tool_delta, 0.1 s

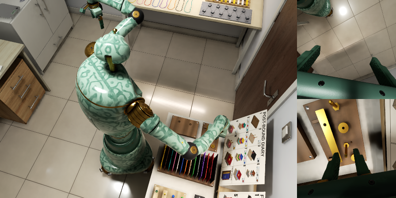R 398 1446 576, -1 100 -1, 95 1 -31, 30. L -343 1042 1209, 0 100 0, -55 0 84, 110. Base. Camera 1521, -1 86 51, 100 2 0

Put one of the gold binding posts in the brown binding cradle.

R500499512500500500500 L500500500 B500500500
